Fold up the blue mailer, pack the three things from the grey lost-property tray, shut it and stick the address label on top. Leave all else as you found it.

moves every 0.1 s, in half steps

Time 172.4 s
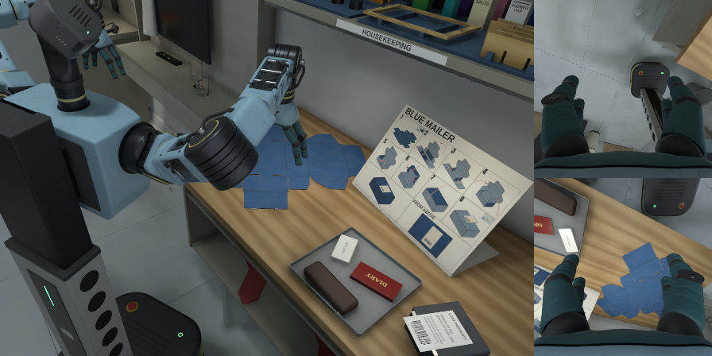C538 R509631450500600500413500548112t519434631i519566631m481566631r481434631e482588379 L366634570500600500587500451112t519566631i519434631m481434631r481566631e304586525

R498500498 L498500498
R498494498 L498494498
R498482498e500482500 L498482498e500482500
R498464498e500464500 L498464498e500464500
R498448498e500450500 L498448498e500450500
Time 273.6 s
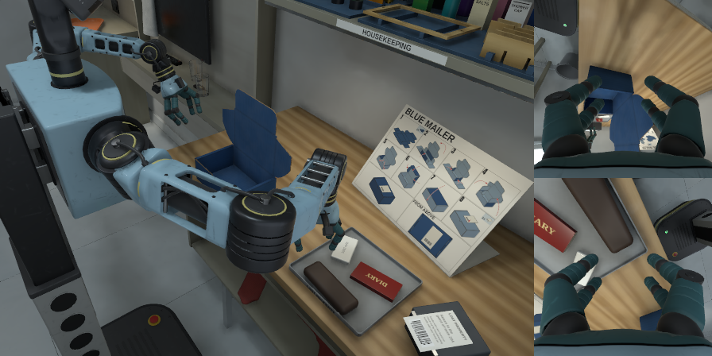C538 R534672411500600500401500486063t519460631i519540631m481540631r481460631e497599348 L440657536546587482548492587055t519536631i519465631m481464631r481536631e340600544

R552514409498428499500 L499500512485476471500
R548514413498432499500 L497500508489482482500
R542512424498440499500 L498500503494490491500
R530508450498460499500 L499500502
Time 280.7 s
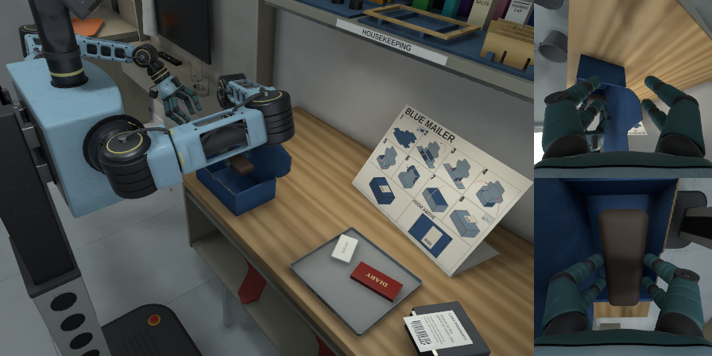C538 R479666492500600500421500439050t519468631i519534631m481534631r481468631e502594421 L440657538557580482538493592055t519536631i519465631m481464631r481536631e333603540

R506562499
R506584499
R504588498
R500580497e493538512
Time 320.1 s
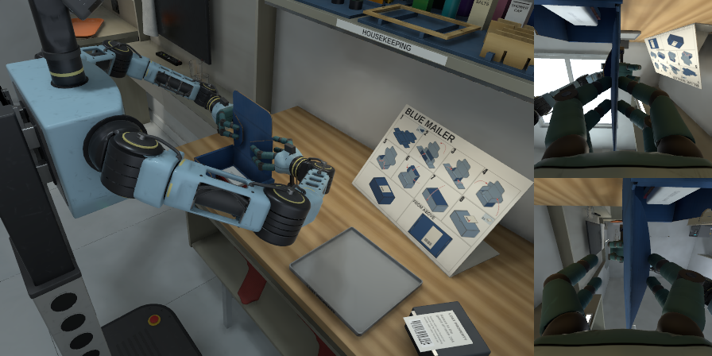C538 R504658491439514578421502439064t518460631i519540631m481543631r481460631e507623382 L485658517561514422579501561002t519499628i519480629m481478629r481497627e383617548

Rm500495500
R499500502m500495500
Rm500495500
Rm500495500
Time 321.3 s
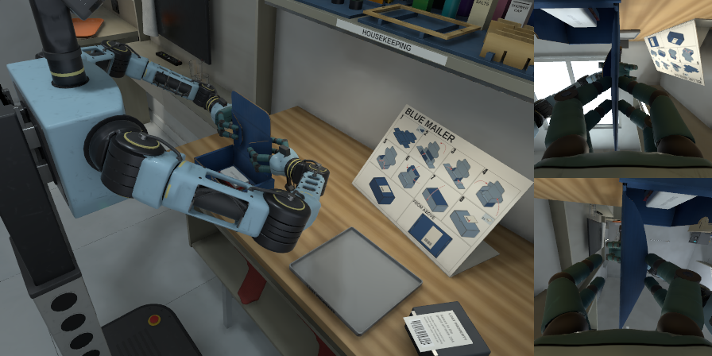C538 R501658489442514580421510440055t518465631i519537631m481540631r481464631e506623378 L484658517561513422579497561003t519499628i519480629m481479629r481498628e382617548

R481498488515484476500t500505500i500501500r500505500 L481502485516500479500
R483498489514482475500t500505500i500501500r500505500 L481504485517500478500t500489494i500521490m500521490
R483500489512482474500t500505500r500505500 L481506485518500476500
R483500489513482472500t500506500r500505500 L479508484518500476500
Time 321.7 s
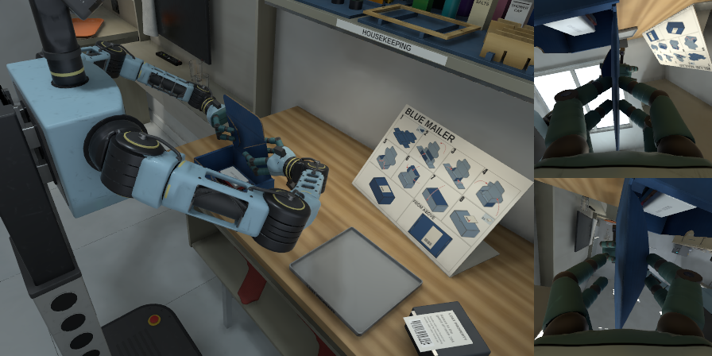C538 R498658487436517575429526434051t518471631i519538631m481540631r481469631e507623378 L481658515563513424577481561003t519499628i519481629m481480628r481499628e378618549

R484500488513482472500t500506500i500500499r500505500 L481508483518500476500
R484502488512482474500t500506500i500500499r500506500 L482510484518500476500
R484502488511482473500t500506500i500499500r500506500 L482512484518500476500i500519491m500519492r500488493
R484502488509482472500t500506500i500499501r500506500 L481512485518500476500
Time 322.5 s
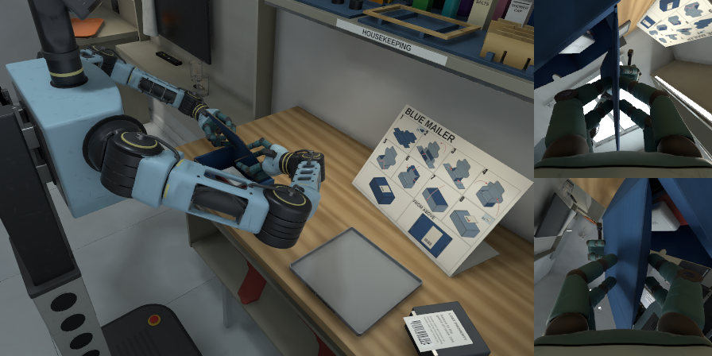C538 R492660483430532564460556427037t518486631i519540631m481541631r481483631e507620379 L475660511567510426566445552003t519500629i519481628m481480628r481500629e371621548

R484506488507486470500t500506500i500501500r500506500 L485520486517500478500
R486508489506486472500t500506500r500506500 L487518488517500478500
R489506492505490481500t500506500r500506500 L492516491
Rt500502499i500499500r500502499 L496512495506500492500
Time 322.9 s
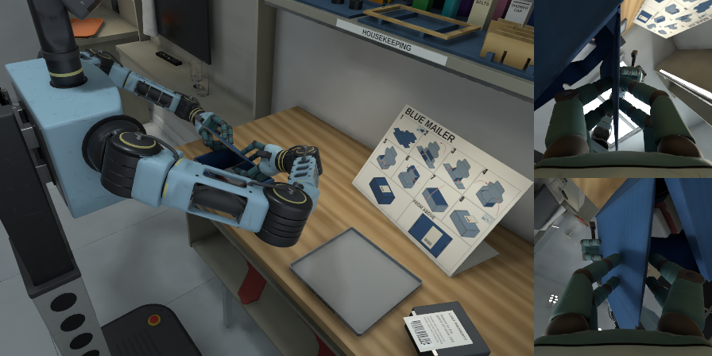C538 R490661482431540560474563427033t519492632i519541631m481542631r481488632e508619378 L473662509568508427558434547002t519500629i519482628m481480628r481499628e368623548

Rt500508496i500485499m500485499r500512495
Rt500515491i500472495m500471495r500523487
R500500500500500500500t500520488i500465491m500464491r500530482 L501506498
R501500498i500475493m500474493r500525484
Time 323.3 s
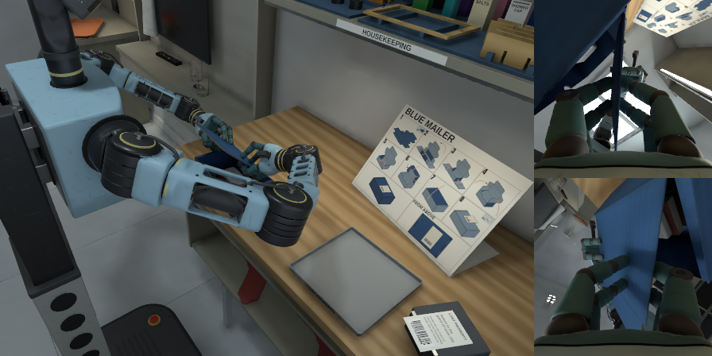C538 R490661482431540560474564427003t519502626i519522629m481521629r481500626e508618378 L473663509568508427558433546002t518501629i519482628m481479628r481499628e368624547

Rt500515493i500481493m500483494r500521488 Li500516493m500519492r500490494
Rt500513494r500520489 Lt500494497i500508497m500509497r500495497
R501502496t500513495 Lt500501500i500499500m500499500r500501500
Rt500512494 Lt500502500i500498500m500498500r500502500
Ri500480492m500481493 Lt500504500i500496500m500496500r500504500
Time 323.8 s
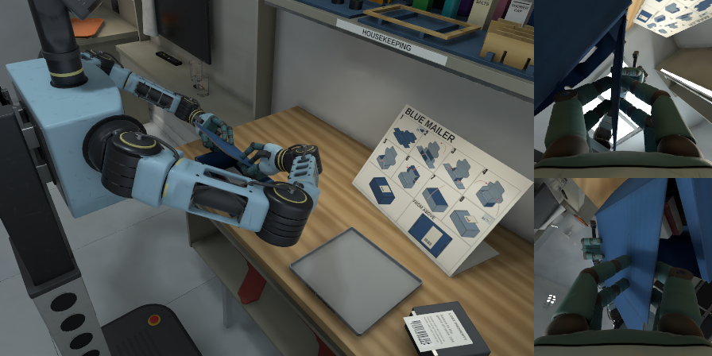C538 R490661482431540560474564427003t519504627i519523630m481522630r481502627e508618378 L473663509568508427558433546006t518503630i519480628m481477628r481500628e368624547

Lt500520500i500487501m500488501r500521501
Lt500530501i500470502m500472502r500533502
Lt500531501i500470502m500463500r500534502
Ri500479492m500480492r500517489 Lt500521501i500481502m500465498r500524501
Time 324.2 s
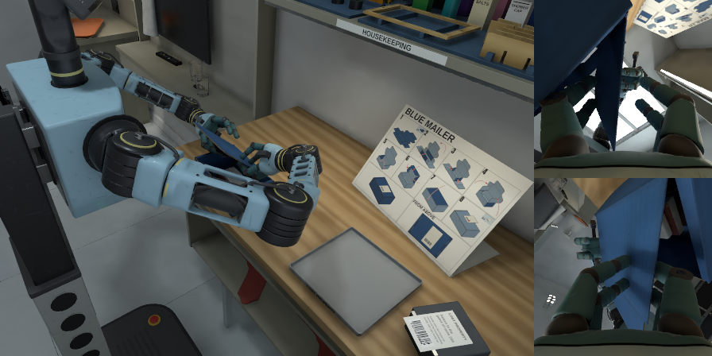C538 R490661482431540560474564427003t519504627i519523630m481522630r481502627e508618378 L473663509568508427558433547055t518529631i519458630m481454631r481526631e368624547

Li500495500m500475495
Lm500495499r500506500
L498500496506506502500i500501500m500512502
L495502494515516504500m500519504
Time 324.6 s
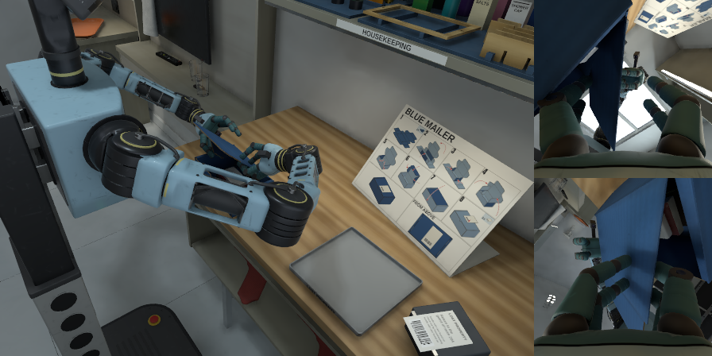C538 R490661482431540560474564427003t519504627i519523630m481522630r481502627e508618378 L473663509566510426560433544071t518539631i519452631m481440629r481539631e368623548

L490502497522524504500i500501501m500519503r500501500
L482502507525528507500m500515501
Rt500511494i500479491r500516490 L469498524524526508500i500502500m500513500
L453498545518522509500i500505500m500510500
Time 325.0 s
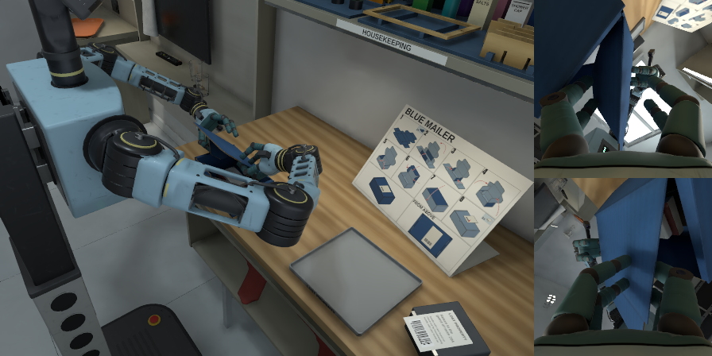C538 R490661482431540560474564427003t518504627i519523630m481522630r481502627e508618378 L469664511554523419567431525070t518540631i519454631m481457631r481539631e371619549

L445496559i500507500
L443496562505506504500i500506500m500502500
L453484549512494514500
L465464526525476534500
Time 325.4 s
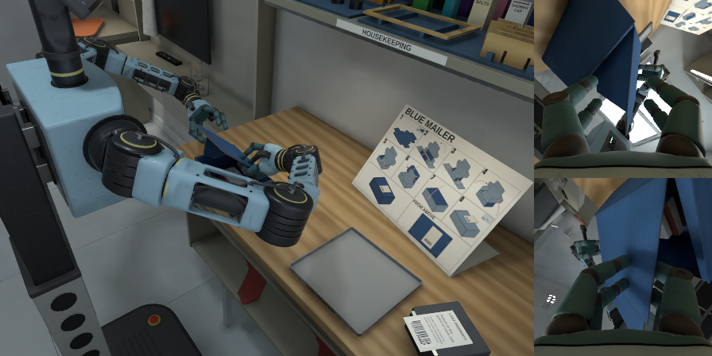C538 R490661482431540560474564427003t518504627i519523630m481522630r481502627e508618378 L460663521551531420572434520064t518540631i519460631m481461631r481539631e365615550

L477448507538462549500e432420501
L484438498543454555500e440416497
Rt500510495i500478491m500479491r500515491 L490436493545452557500
L496436489545450557500
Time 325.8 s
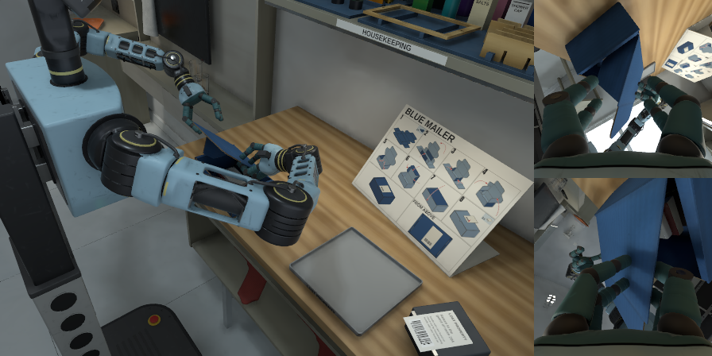C538 R490661482431540560474564427003t518504628i519523630m481522630r481502627e508618378 L458655521553562442584451525064t518540631i519460631m481461631r481539631e354602549

L503434482546450558500
L511428473546450558500e572410502
L521426463548448559500
L529428452548448559500
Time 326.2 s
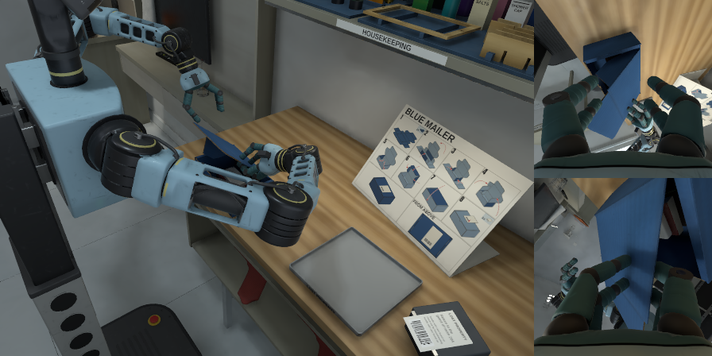C538 R490661482431540560474564427003t518504628i519523630m481522630r481502627e508618378 L459642517535592481587475542063t518540631i519460631m481461631r481539631e364587549

L539440439543452553500
L550454427536462542500
L561476416524476528500
L571496410514488515500e633462428
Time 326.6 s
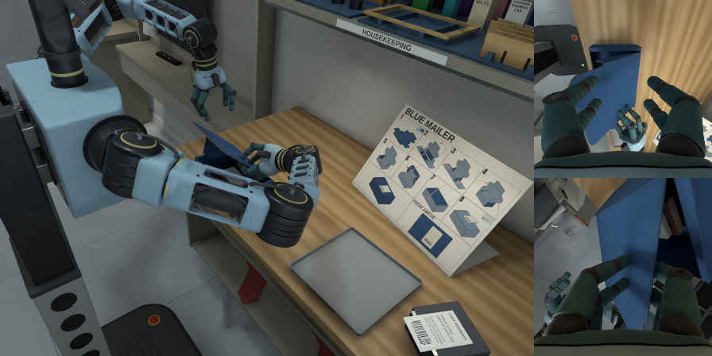C538 R490661482431540560474564428003t518504628i519523630m481522630r481502628e508618378 L468636506514599505581486556063t518540631i519460631m481461631r481539631e391570540

Ri500478490m500479490r500514491 L568510414507496508500
L562512424
L545510444500500500500
L524506468
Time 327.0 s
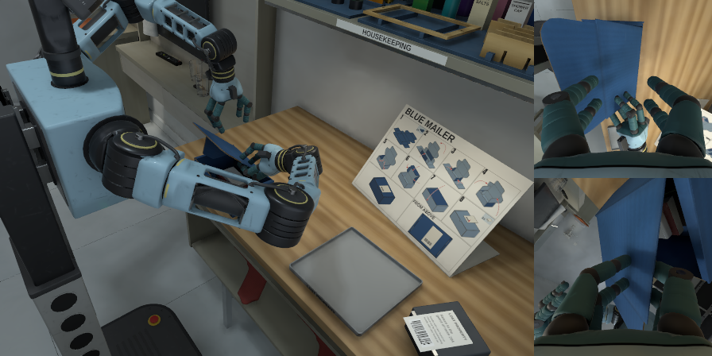C538 R490661482431540560474564428003t518504628i519523630m481522629r481502628e508618378 L477637494511599508581487557063t518540631i519460631m481461631r481539631e407568530

hold
R498502499r500513492
hold
hold
hold
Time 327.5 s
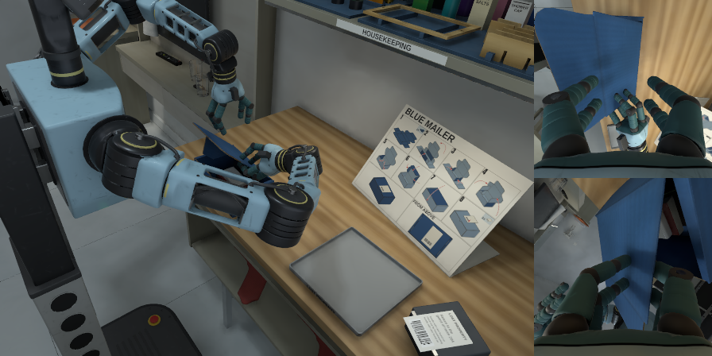C538 R490661482431540560474564428003t518504628i519523630m481522629r481502628e508618377 L479638493511599508581486557063t518540631i519460631m481461631r481539631e409568529

hold
Rt500509495r500513493 L496500502
hold
L494500501
hold
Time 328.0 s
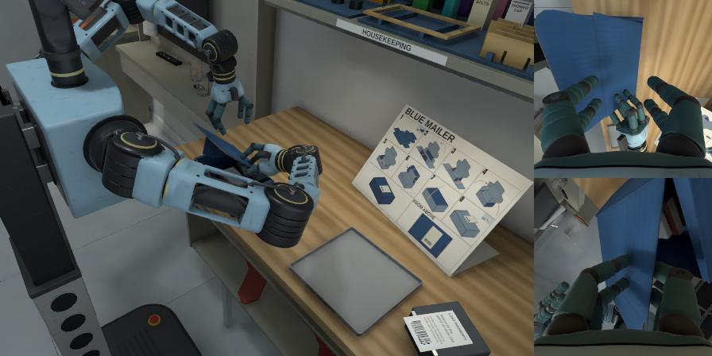C538 R490661482431540560474564428003t518503628i519523630m481522629r481502628e508618377 L478638493511599507581486557063t518540631i519460631m481461631r481539631e408568529

hold
hold
L479514484503500500500
L462532471
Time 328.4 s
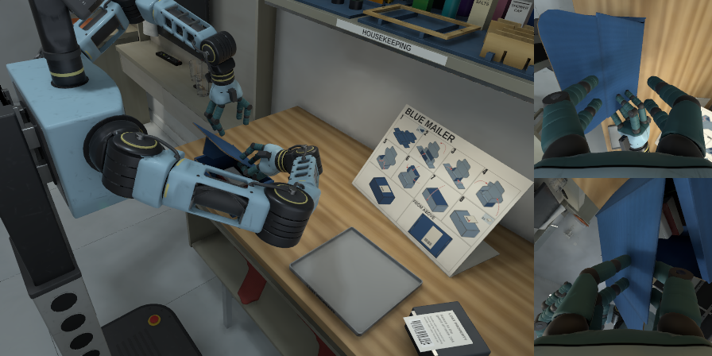C538 R490661482431540560474564428003t518503628i519523630m481522629r481502628e508618377 L477638492512599508581486557063t518540631i519460631m481461631r481539631e408568529

L453546467502500497500
L456554469502500494500
Ri500477490m500478490r500512494 L467562477503500492500
Rt500508496i500477489m500476489r500509495 L477570487506500492500i500498500m500498500
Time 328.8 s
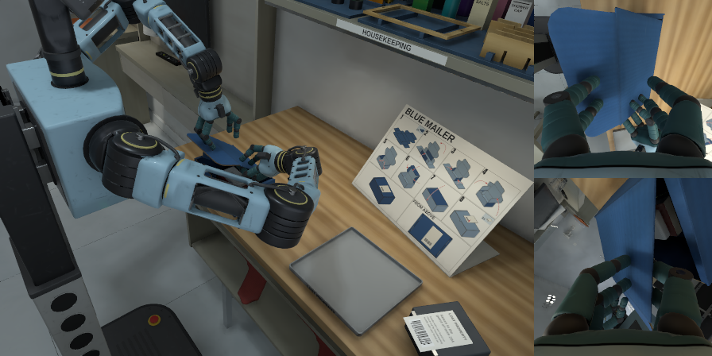C538 R490662482431540560475564428003t518503628i519522629m481525630r481505627e508619377 L470648487515598510580482557062t518540631i519462631m481463631r481539631e408568530

Rr500506497 L493574500506500492500m500497500
L508572509505502494500i500497500m500496500
L523566520501502498500
R498496499497500500500 L529556525499500502500
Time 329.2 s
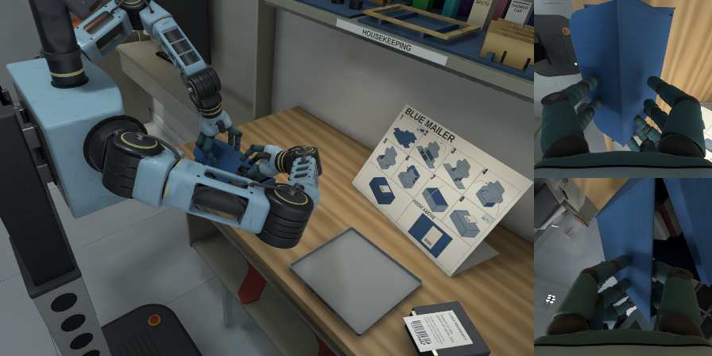C538 R490662482431540560475565428003t518503628i519522629m481524630r481504627e508618377 L472660488517598512580480556065t518540631i519459631m481459631r481539631e411572529

R494502495503500492500 L519544517502500497500m500498501e520518493
R486508492509498484500 L504534505510500487500
R481514488515498476500 L492528497516500479500i500502501m500501501
R478518489518500473500t501509495r500508495 L486528492518500473500i500503500m500503500
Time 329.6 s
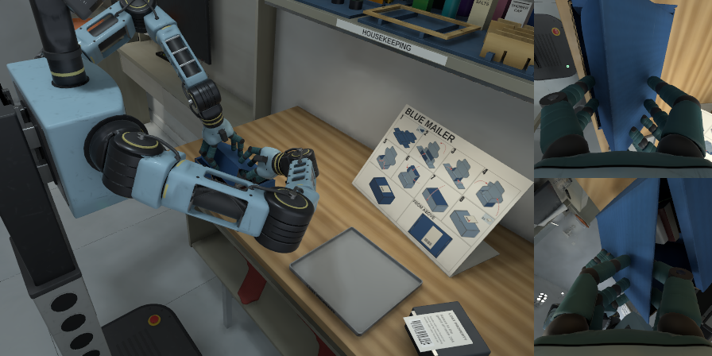C538 R489663480435542563481571433003t518503628i519522629m481523629r481503628e507618375 L473666489523596517578471555067t518540631i519456631m481456631r481539631e414574527

R478520489519500472500 L486528492518500473500i500504501
R482520491516500472500 L488526493515500476500i500505500m500504500
R486514495510498480500 L489512494504500495500i500506501m500505500
L490498497490500513500i500506500
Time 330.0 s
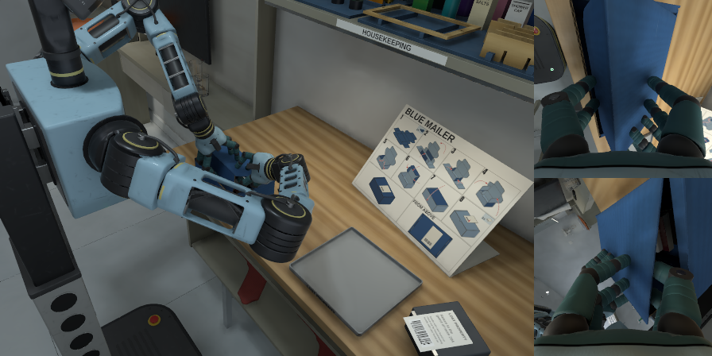C538 R487666479441545567491579440003t519503628i519522629m481522629r481502627e506619370 L472669488532592523575461553066t518540631i519458631m481458631r481539631e417573524

L491488496481500525500m500505500
L491486496478500529500i500506500m500505500
R496504499498500499500 L492490497483500522500
Li500501500m500501500
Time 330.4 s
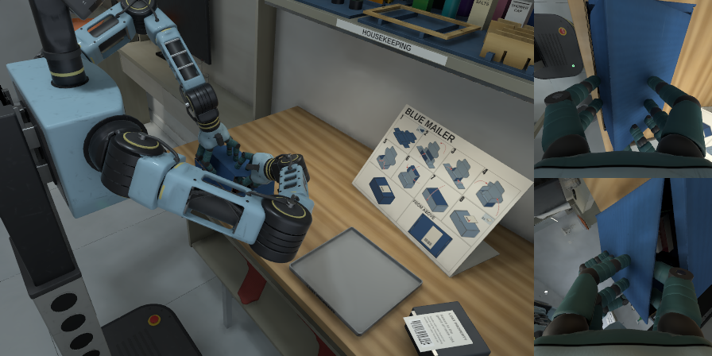C538 R487666479441545567492580440003t519503628i519522629m481522629r481502627e506619370 L470668487518598513580478556060t518540631i519463631m481462631r481540631e415575528

Li500498500m500498500
Li500497500
L497498500
hold
R497502500497498498500t500504498i500488496m500488496r500505498
R497500500494496495500t500501500i500501500m500499500r500499500
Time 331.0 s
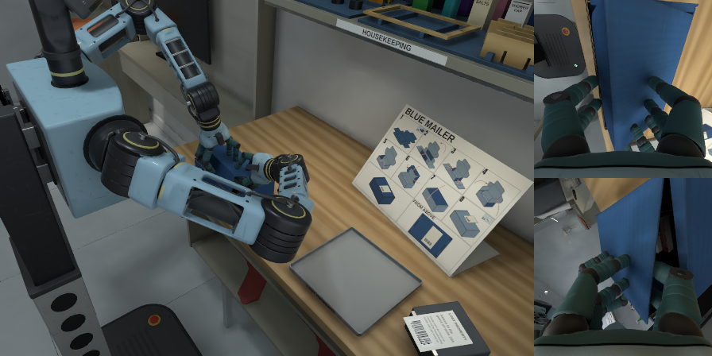C538 R487666479441545567492580440003t519503628i519522629m481522629r481502627e506619370 L470667487517598512580479556063t518540631i519461631m481460631r481540631e415575528

R497500500490496493500t500498500i500502500m500502500r500498500e509482514
R499498502488494493500t500496500i500504500m500504500r500496500 Le501496496
R499498502488494493500t500483501i500510500m500511500r500482502
R499496502490494493500t500472502i500515501m500515501r500474503
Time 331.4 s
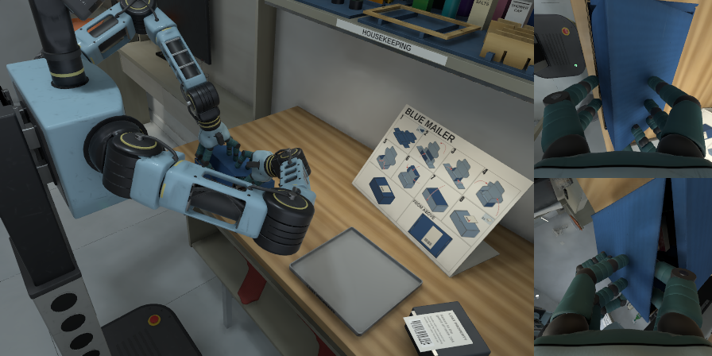C538 R487666479441551563497576435014t519497629i519528630m481528630r481497628e507616372 L470667487517598512580479556063t518540631i519461631m481460631r481540631e415574528

R505494494492496494500t500477502i500516501m500516501r500475503
R513494480t500488501i500513500m500513500r500487501
R525496461497498498500i500505500m500509500r500496501
R533496447i500497500
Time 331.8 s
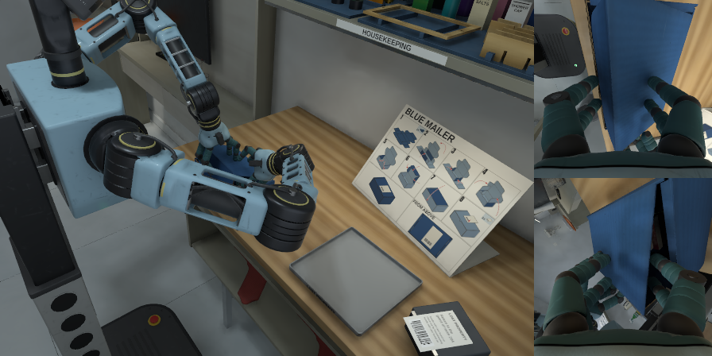C538 R489666477441554560500574433051t519476631i519543631m481543630r481475630e507614371 L470667487517598512580479556063t518540631i519461631m481460631r481540631e415574527

R540496435i500491501m500497501 Lt501500500
R546496427i500492500m500491500
R546496427i500493500m500487500
R542498431i500493500m500487500
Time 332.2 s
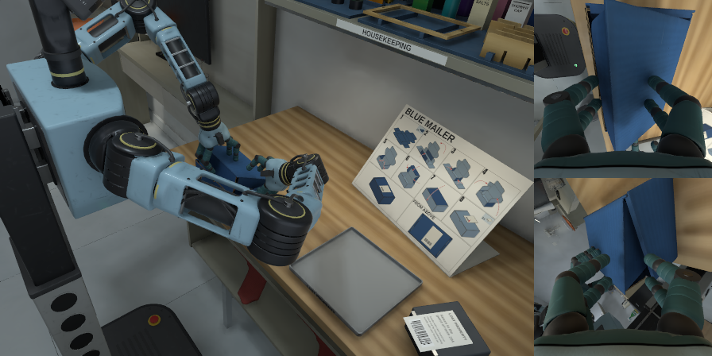C538 R497665464441555560501574433043t519476631i519535631m481539631r481476631e504613362 L470667487517598512580479556063t519540631i519461631m481460631r481540631e415574527

R531498449i500493500m500488500 L497500500
R517498471i500491500m500489500
hold
hold
